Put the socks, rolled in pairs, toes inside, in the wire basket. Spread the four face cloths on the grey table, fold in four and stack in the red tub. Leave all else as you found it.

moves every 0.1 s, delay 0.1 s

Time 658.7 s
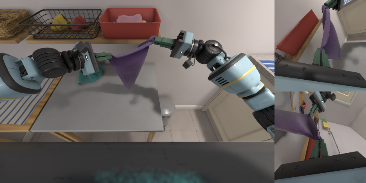C552 R523553361404490526498409458004e615577283 L474568356568533565524574438003e373557275 E500552

R508515504482498500500e512476502 L501501509496506506500e505480510
R507515503482498500500e509476502 L501500510495506506500e506480510
R507513503484498501500e507477503 L501499510496505505500e507485510
R507515503484498501500e505479504 L501501509496505504500e507491509
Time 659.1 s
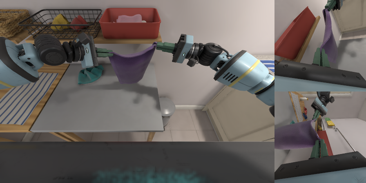C552 R526560363403495525501401484004e620567284 L474568360570543557512572431003e376549280 E500552

R507514503485498500500e503481504 L500500508496505504500
R506510503487498500500e501481504 L500498507497504504500
R504510502489499500500e500484504 L500500506497503503500
R503508502491499500500e499487503 L501500505497503503500
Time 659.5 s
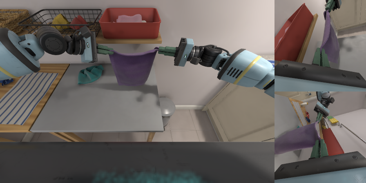C552 R529565364403499523502400505004e621558285 L474568364571549550503569427003e379546284 E500552

R503506501494499500500e499491503 L500500504
R502503501496500500500e499493502 L500500503499502501500
R501503500498500500500e500497501
hold
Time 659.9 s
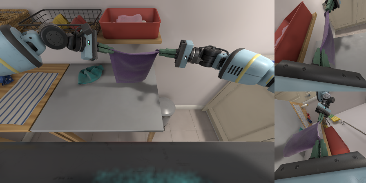C552 R530567365403500523503401513004e621554287 L475568365572552546499567426003e381546286 E500552

hold
hold
hold
hold
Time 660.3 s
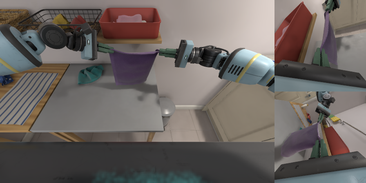C552 R530567364403500522502401513004e621553286 L475567365572552546499567426003e381545286 E500552

hold
hold
hold
hold
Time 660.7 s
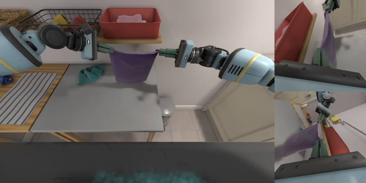C552 R530567364403500522502401513004e621553286 L475568365572552546499567426003e381545286 E500552

hold
hold
hold
hold
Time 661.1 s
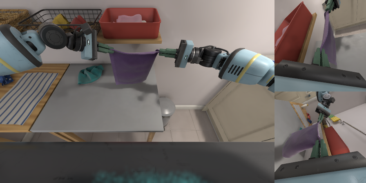C552 R530567364403500522502401513004e621553286 L475568365572552546499567426003e381545286 E500552

hold
hold
hold
hold
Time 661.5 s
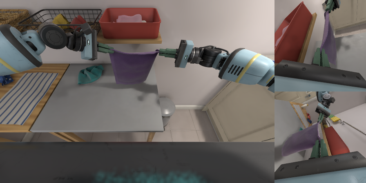C552 R530567364403500522502401513004e621553286 L475568365572552546499567426003e381545286 E500552

hold
hold
hold
hold
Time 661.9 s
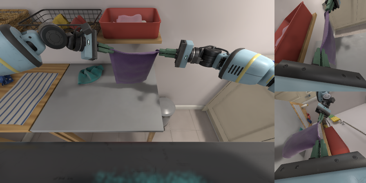C552 R530567364403500522502401513004e621553286 L475568365572552546499567426003e381545286 E500552

hold
hold
hold
hold
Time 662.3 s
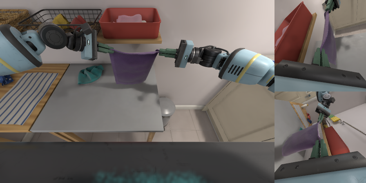C552 R530567364403500522502401513004e621553286 L475568365572552546499567426003e381545286 E500552

hold
hold
hold
hold
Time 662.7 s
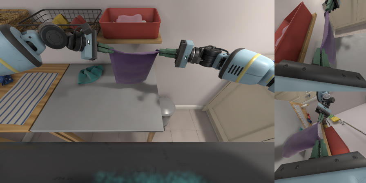C552 R530567364403500522502401513004e621553286 L475568365572552546499567426003e381545286 E500552

hold
hold
hold
hold
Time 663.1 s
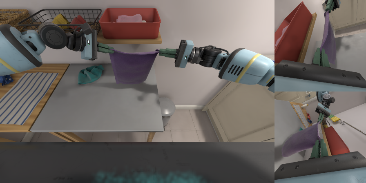C552 R530567364403500522502401513004e621553286 L475568365572552546499567426003e381545286 E500552

hold
hold
hold
R500502504499500501500 L500502503
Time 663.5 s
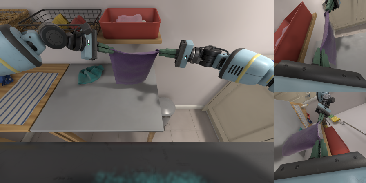C552 R530567364403500522502401513004e621553286 L475568365572552546499567426003e381545286 E500552

R500506509e493499506 L499505507499500500500
R499510513498500500500e488497510 L498509511498500500500
R499512516498500500500e485498512 L498511513498500501500
R500514514498500501500e486500511 L498512512
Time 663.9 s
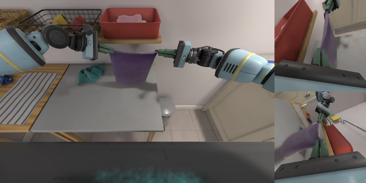C552 R530571369402500522503401515004e618553289 L474570369572553545499565424003e382547287 E500552

R500516510497500501500 L498515508499499500500
R500515503497500500500 L499514502
R500516497498501498500 L500515497500500500500
R500518493498501497500 L500518493
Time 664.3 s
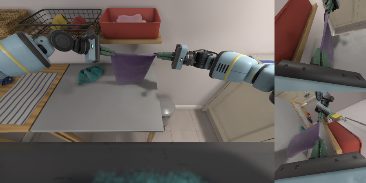C552 R530577372402500522504402518004e613554293 L474576371571554545500565424003e384549288 E500552

R500519491497501497500 L500519491
R500518489497501498500 L500518490
R501517489497501498500 L500517489e495502495
R500516487498501498500 L500516487
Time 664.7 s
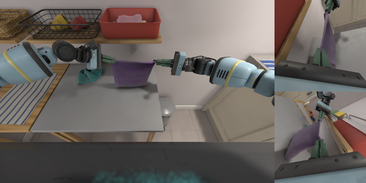C552 R530585368403505524500402522004e615556291 L474585367571554545500565424003e382553286 E500552

R500516485498501498500 L500516485
R500515483497501498500 L500516484
R500514482 L500515483501500501500
R500514482498500499500 L500514482502500501500
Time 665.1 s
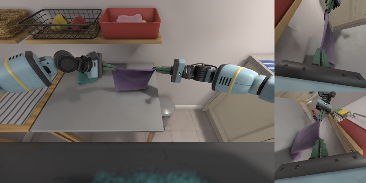C552 R530592361404509525498403525004e619558287 L474592361571554545500565424003e380554283 E500552

R500514481497501498500 L500514481
R500513480 L500514480501500500500
R500514480498501499500 L500515480502500500500
R500515481498501498500 L500515481502500501500
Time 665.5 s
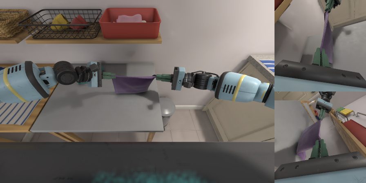C552 R530599353404511526496404528004e623560283 L474598352571553547499567426003e376556279 E500552

R500514482498500498500 L499514482
R500514482498500499500 L500514483501499500500
R500514483498501499500 L500515483502499500500
R500514483499501498500 L500515483
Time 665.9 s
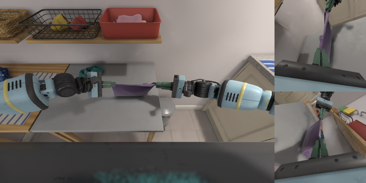C552 R530605345405514527495405531004e626562278 L473605344570552549500569427003e373561274 E500552

R500514483499501498500 L500515483502500501500
R500515483 L500514484503500501500
R500515483499501499500 L500515483
R500514483498501498500 L500514484502500500500
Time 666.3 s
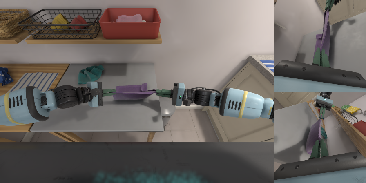C552 R530612337405517528493406533004e629565274 L473611337569551551499571430003e372567269 E500552

R501514484 L500514484503500500500
R500514484499501499500 L499514484503499500500
R500514484498501499500 L499514485502499500500
R500513485498501498500 L500514485502500501500
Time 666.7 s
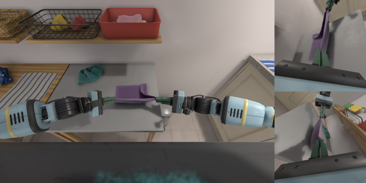C552 R529618330406519529492407535004e631569270 L473617329569549553500573432003e371573263 E500552

R500513486 L500513485502500501500
R500512485499501498500 L500512486503499500500
R500513485 L500513486503499500500
R500512486499501498500 L500513486503500500500
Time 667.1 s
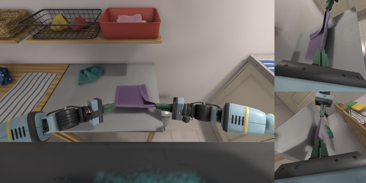C552 R530624323407522530490408537004e632571267 L473623323568548555500576435003e370578256 E500552

R500512486 L500512486503500501500
R500512486500501498500 L500512486
R500512487499501498500 L500512487502499500500
R500510488499501498500 L500511488503499500500
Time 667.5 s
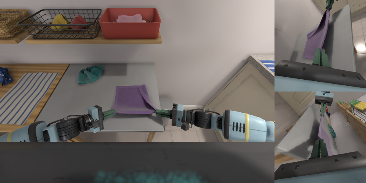C552 R529629317408525531488408537004e633575263 L473629317568546557499578437003e371583250 E500552

R500510489499501498500 L499510489503499500500
R500509489500501498500 L500509489503500500500
R500509489501500498500 L500509490503500500500
R501510489501500497500 L500509490503500501500
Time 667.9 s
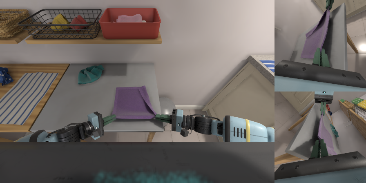C552 R529633312410528532486409538004e633577259 L473633312568544559500581441003e371588243 E500552

R500509489502500498500 L500509489503500501500
R500507490502500498500 L500508490503500500500
R500507491501500498500 L499507491503500500500
R500505494 L499505494
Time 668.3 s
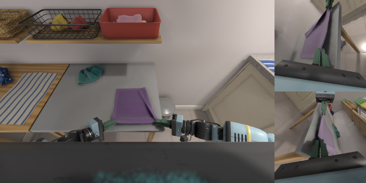C552 R529637308411530533483408536004e634580256 L473637307567541561499583444003e373592236 E500552

R500503496500500499500 L500504497501500500500
R500501498
hold
L500500500
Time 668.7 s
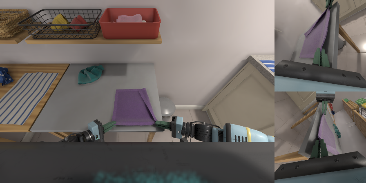C552 R529638306411531533482408535004e634581254 L473638306568541562499584445003e373593233 E500552

hold
L500500500500500500510
L500499500500500500506
hold
L500499500
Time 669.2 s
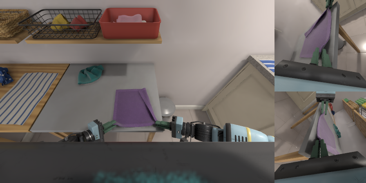C552 R529638306411531533482408535004e634581254 L473638306568541562499584445008e373593233 E500552

L499498500500500500510
L499497501
L499497500500500500511
L497497497
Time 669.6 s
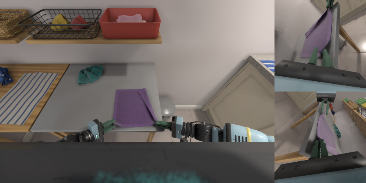C552 R529638306411531533482408535004e634581254 L473637306567541562499584445019e373592234 E500552

L494496494
L490495490
L487495487501500500503
L487495487
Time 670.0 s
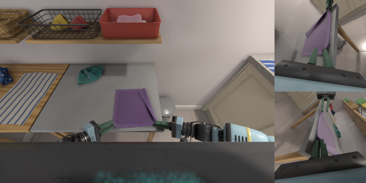C552 R529638306411531533482408535004e634581254 L469635303567541562499584446022e371589231 E500552

L489494488
L494493493499500500500
L498493497498499500496
L503490502497498501500
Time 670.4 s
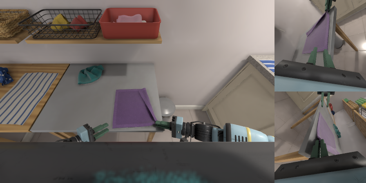C552 R529638306411531533482408535004e634581254 L465633299567541561499584445022e367584226 E500552

L507489504495498502493
L511488505492497503500
L514488505489496503497
L516489506488495504500
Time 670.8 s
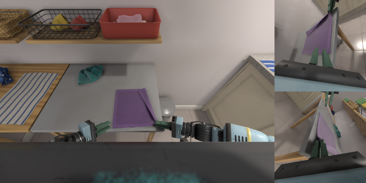C552 R529638306411531533482408535004e634581254 L469627300563549560499578437011e367583233 E500552

L517491506488495504500e513511532
L517494507488496504500e517513533
L517497508488496505497e521517531
L518501508488496506500
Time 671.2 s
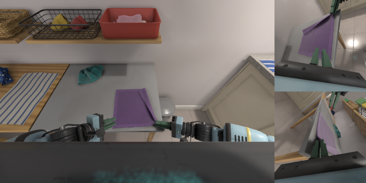C552 R529639306411531533482408535004e634581254 L476624303555563554500565424006e372587246 E500552

L519503509488496507500
L520505511487496508500
L522506512486496508500
L524507513486496508500
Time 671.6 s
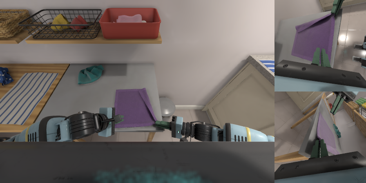C552 R529639306411531533482408535004e634581254 L485626308544578543498549413006e386596261 E500552

L524507513486496508494
L523507512488497508500
L522507511490497507500
L521507510492497505500
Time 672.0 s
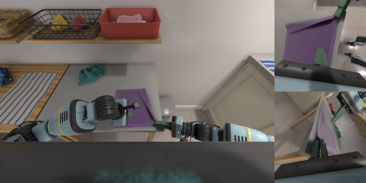C552 R529639306411531533482408535004e634581254 L496629313532590529498531405000e404599276 E500552

L519507510495498503500
L517508509
L515509507
L514509507
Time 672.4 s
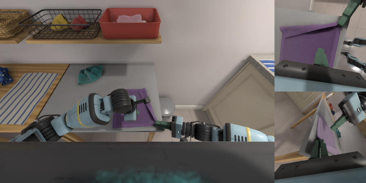C552 R529639306411531533482408535004e634581254 L504633317528593523499525403000e416600282 E500552

L514510507
L513510506
L511508505
L508506503
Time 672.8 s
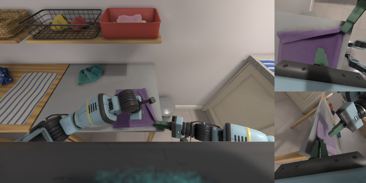C552 R529639306411531533482408535004e634581254 L510637320528593524499525403000e422601283 E500552

L505505502
L502503501
L501501500499500500500
L500500500
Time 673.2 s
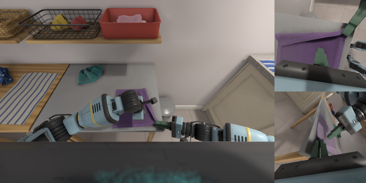C552 R529639306411531533482408535004e634581254 L512639321528593524499525403000e425602283 E500552

hold
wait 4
L500501500
L500503500
L500504500
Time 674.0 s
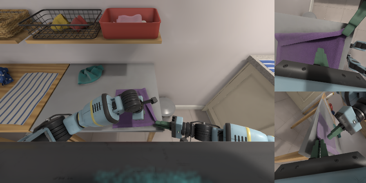C552 R529639306411531533482408535004e634581254 L512639321528593523499524403000e425602283 E500552

L501504500
L501504500
L501505500
L500505501
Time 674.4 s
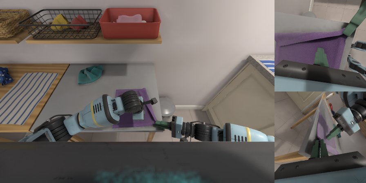C552 R529639306411531533482408535004e634581254 L512640321528593523499524403000e425602283 E500552

L500505501
L500505500500501500500
L501505500
L500500500500500500500
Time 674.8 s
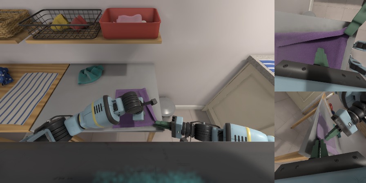C552 R529639306411531533482408535004e634581254 L512642321528593523499524403000e425603282 E500552

hold
hold
hold
hold
hold
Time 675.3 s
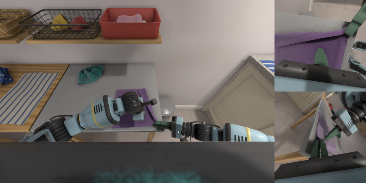C552 R529639306411531533482408535004e634581254 L512642321528593523499524403000e425603283 E500552

L502500501
L504499502
L506498504
L507498506
L507499507
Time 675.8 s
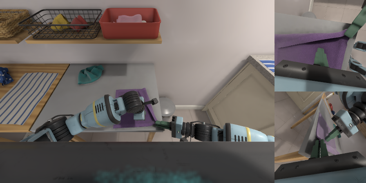C552 R529639306411531533482408535004e634581254 L514642322528593523499524403000e427602283 E500552

L507500508
L506500509
L506500510
L506500511
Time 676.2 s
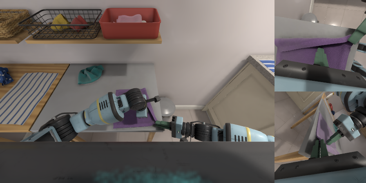C552 R529639306411531533482408535004e634581254 L517642325528593523499524403000e430601285 E500552

L506500512
L505500512
L505499511
L504499511
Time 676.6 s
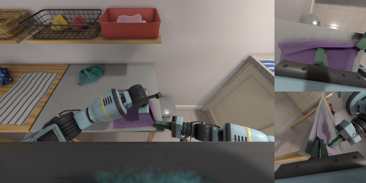C552 R529639306411531533482408535004e634581254 L519642331528593523499524403000e434600287 E500552

L503500513
L504500514
L504500514
L504500514501500499500
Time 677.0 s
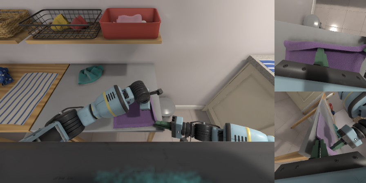C552 R529639306411531533482408535004e634581254 L521642336528593523499524403000e437598289 E500552

L504500514
L503500514
L503500513
L502500511501500500500
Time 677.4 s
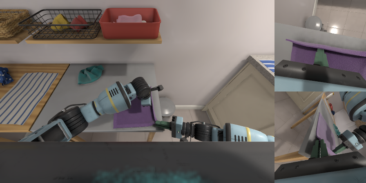C552 R529639306411531533482408535004e634581254 L523642342529593524499525403000e441596291 E500552

L502499510501500499500
L501499507
L501500504
hold
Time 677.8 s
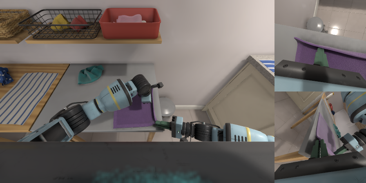C552 R529639306411531533482408535004e634581254 L524641347530592524499526403000e443594292 E500552

L500500501
hold
hold
L501500502
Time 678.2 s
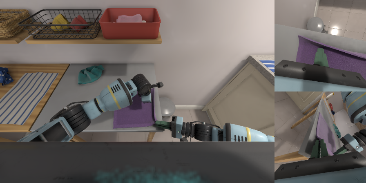C552 R529639306411531533482408535004e634581254 L524641347530592524499526403000e443594292 E500552

L503501504
L505500508501500500500
L506500510501501499500
L506500511501501499500
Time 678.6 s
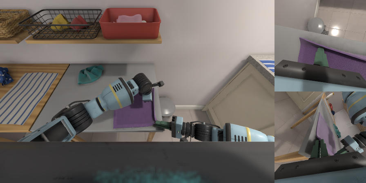C552 R529639306411531533482408535004e634581254 L525642350530592525499527404000e445593292 E500552

L506500512
L507499512501500499500
L507500510501500499500
L507500508501500499500
